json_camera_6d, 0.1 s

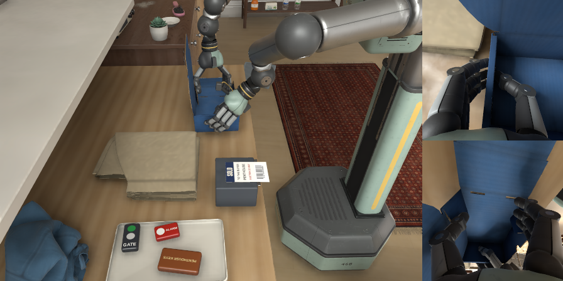R 5 -205 1298, 7 86 51, 96 -19 20, 83, tips 0 -54 145, 23 47 147, 0 47 147, -23 53 146. L 5 -61 1152, -68 62 38, -7 -57 82, 4, tips 0 10 143, 23 -12 146, 0 -11 146, -23 -11 146. Base. Camera 721, -1 -77 -64
{"right": {"position": [0.005, -0.205, 1.298], "rotation": [-0.268, -0.475, 0.838, 0.961, -0.192, 0.198], "gripper": 0.083, "thumb": [0.000, -0.054, 0.145], "index": [0.023, 0.047, 0.147], "middle": [0.000, 0.047, 0.147], "ring": [-0.023, 0.053, 0.146]}, "left": {"position": [0.005, -0.061, 1.152], "rotation": [-0.726, -0.531, -0.437, -0.071, -0.574, 0.816], "gripper": 0.004, "thumb": [0.000, 0.010, 0.143], "index": [0.023, -0.012, 0.146], "middle": [0.000, -0.011, 0.146], "ring": [-0.023, -0.011, 0.146]}, "base": [0.000, 0.000, 0.000]}

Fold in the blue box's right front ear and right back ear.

{"right": {"position": [0.004, -0.216, 1.312], "rotation": [-0.274, -0.458, 0.846, 0.958, -0.204, 0.199], "gripper": 0.060, "thumb": [0.000, -0.033, 0.144], "index": [0.023, 0.038, 0.146], "middle": [0.000, 0.038, 0.146], "ring": [-0.023, 0.043, 0.146]}, "left": {"position": [0.006, -0.059, 1.155], "rotation": [-0.729, -0.530, -0.433, -0.069, -0.573, 0.817], "gripper": 0.000, "thumb": [0.000, -0.008, 0.134], "index": [0.023, 0.001, 0.141], "middle": [0.000, 0.003, 0.140], "ring": [-0.023, 0.000, 0.140]}, "base": [0.000, 0.000, 0.000]}
